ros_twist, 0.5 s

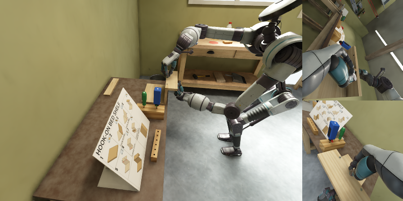R 803 196 189, 0 0 -100, 87 50 0, 0, tips 21 50 152, 31 65 155, 6 63 154. L 720 147 102, 23 -1 97, -25 -97 5, 0, tips 24 -46 133, 27 -67 136, 9 -56 78. Base. Camera 793 1188 727, 10 -77 -62, -99 -14 1

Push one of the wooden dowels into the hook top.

right_twist: {linear: {x: 0.000, y: 0.000, z: 0.000}, angular: {x: 0.00, y: 0.00, z: 0.00}}
right_gripper: {position: 0.000}
right_thumb: {thumb_x: 0.000, thumb_y: 0.000, thumb_z: 0.000}
right_index: {index_x: 0.000, index_y: 0.000, index_z: 0.000}
right_middle: {middle_x: 0.000, middle_y: 0.000, middle_z: 0.000}
left_twist: {linear: {x: 0.038, y: 0.000, z: 0.004}, angular: {x: 0.00, y: 0.00, z: 0.00}}
left_gripper: {position: 0.000}
left_thumb: {thumb_x: -0.003, thumb_y: 0.010, thumb_z: 0.009}
left_index: {index_x: -0.003, index_y: -0.009, index_z: 0.009}
left_middle: {middle_x: 0.000, middle_y: 0.000, middle_z: 0.000}
cmd_vel: {linear: {x: 0.000, y: 0.000}, angular: {z: 0.000}}
